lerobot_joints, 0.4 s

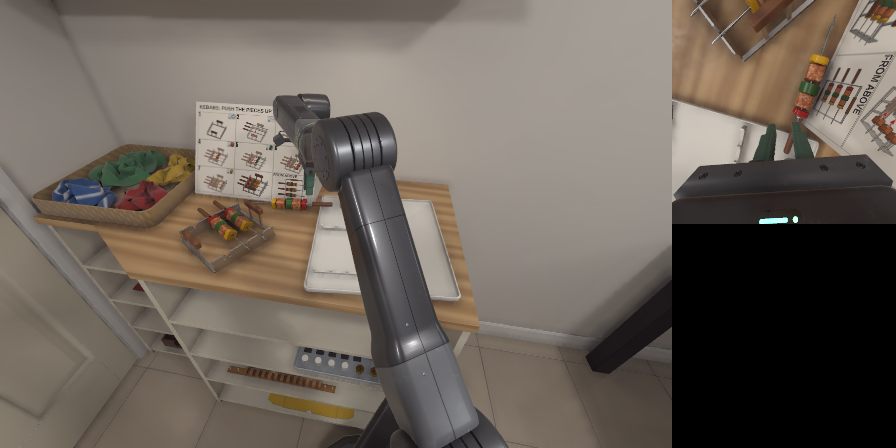R joints -62 54 35 8 92 96, 407 585 214, -12 5 -99, 56 83 -3, 22. Torso joints 380. Base. Head 40 39. Camera -103 57 673, 60 49 -63, 64 -77 0
{"j1.pos": -62.2, "j2.pos": 54.4, "j3.pos": 34.9, "j4.pos": 7.6, "j5.pos": 91.6, "j6.pos": 96.4, "grip.pos": 20, "t1.pos": 380.0, "forward.pos": 0.0, "left.pos": 0.0, "turn_left.pos": 0.0, "pan.pos": 39.6, "tilt.pos": 39.0}

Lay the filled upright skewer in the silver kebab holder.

{"j1.pos": -63.2, "j2.pos": 56.6, "j3.pos": 35.3, "j4.pos": -6.8, "j5.pos": 91.7, "j6.pos": 116.5, "grip.pos": 20, "t1.pos": 380.0, "forward.pos": 0.0, "left.pos": 0.0, "turn_left.pos": 0.0, "pan.pos": 39.5, "tilt.pos": 39.0}
